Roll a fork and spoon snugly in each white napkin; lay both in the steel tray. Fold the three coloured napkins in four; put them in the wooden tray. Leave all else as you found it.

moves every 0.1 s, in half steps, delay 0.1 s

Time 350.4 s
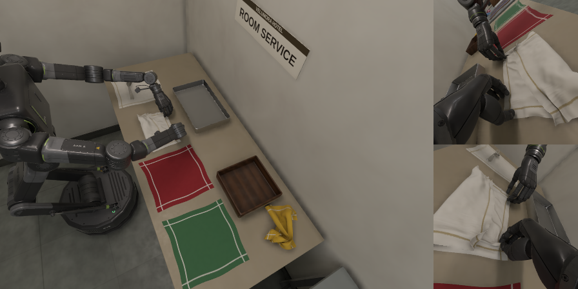C556 R464764440500600500480500598000t518549621i524558626m504551623r487550622l472552609e419694365 L440762485503600497436504577034t515478625i521429625m504428625r488428621l473426609e349709503

L498506501
L498504499
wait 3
L498498501
L498502501
L498504501
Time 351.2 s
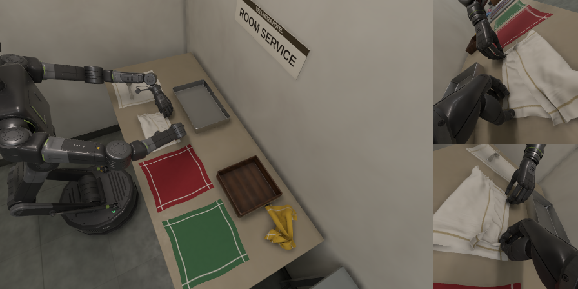C556 R464764440500600500480500598000t518549621i524558626m504551623r487550622l472552609e419694365 L440764485502600497435504576034t515478625i521429625m504428625r488428621l473426609e349710502

L498508499
hold
Lt500500499
Lt500497499i500501500r500504500l500504500
Lt501491498i500504499m500502499r500506500l500506500
L498506499t501485497i500507498m500503499
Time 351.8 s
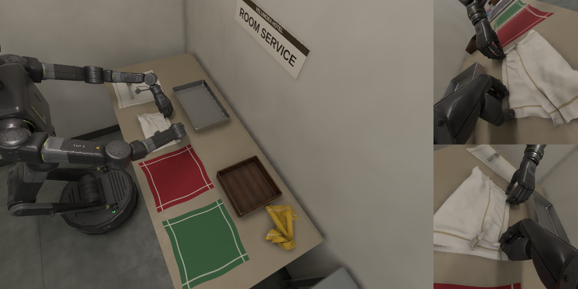C556 R464764440500600500480500598000t518549621i524558626m504551623r487550622l472552609e419694365 L440764485502600497435504576034t515478624i521429625m504428625r488429621l473427609e350710502

Rt501521488 Lt502480496i500510498m500505499
Lt502476492i500512497m500507498
L499504498t502483494i500510498m500506499r500502500l500502500
Lt500494498i500505499m500504500r500504500l500504500
L498504499t500502502i500502500r500504500l500504500
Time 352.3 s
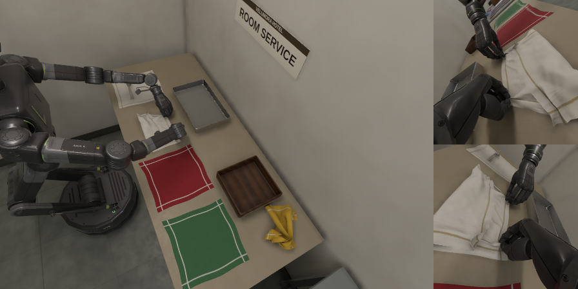C556 R464764440500600500480500598000t518549621i525558626m504551623r487550622l472552609e419694365 L440765485503600497435504576001t517454618i521441623m504436623r488435621l473433609e350710501

Lt499505503i500500501m500500501r500504500l500504500
Lt499507503i500499501r500503500l500503500
L496506501t499507503i500498502r500503500
L496508501t499506502i500497501m500499501l500502500
Li500496501m500499501l500501500
L496508501t499508502i500495501m500499501r500497500l500498500
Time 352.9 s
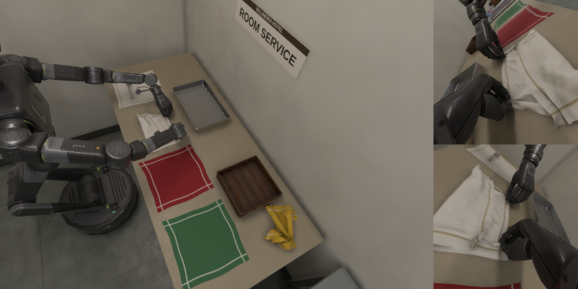C556 R464764440500600500480500598000t518549621i525558626m504551623r487550622l472552609e419694365 L441765484503600496436505576005t516460622i521443624m504438624r488441621l472439609e350710501

Lt499509503i500496502r500496500l500496500
L496508501t499509503r500496500l500496500
L496508499t499507502i500496501m500498501r500501500l500501500
L496508501t500498500i500501500m500501500r500504500l500504500
L496508501t501490497i500506498m500504499
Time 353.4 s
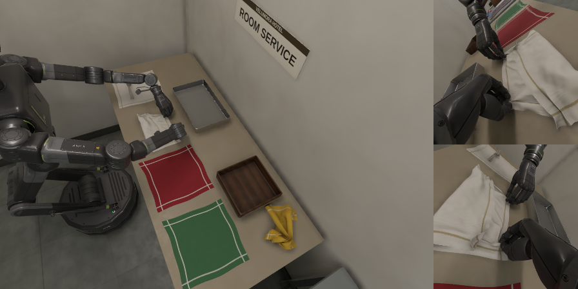C556 R464764440500600500480500598000t518549621i525558626m504551623r487550622l472552609e419694365 L441765484503600496436505576009t515462623i521439625m504437625r488438621l472436609e350710501

Lt501487496i500508498m500505499
Lt502481492i500510496m500506498r500501500l500501500
L496506501i500509497r500502500l500501500
Lt503481491i499512496m500505499l500502500
L498506499t503481490i499513495m500504499r500502500
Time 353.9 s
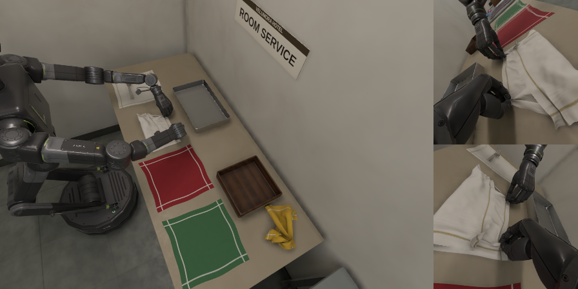C556 R464764440500600500480500598000t518549621i524558626m504551623r487550622l472552609e419694365 L441765484503600496435505576000t516455621i521442624m504443623r488442621l472440609e350710501

Lt503480490m500504499l500502500
L498508499t503479489i499514494m500504498r500502500
Li499514495l501502500
hold
L496506499i500515494r500501500
Lt503478489m501504498l500501500
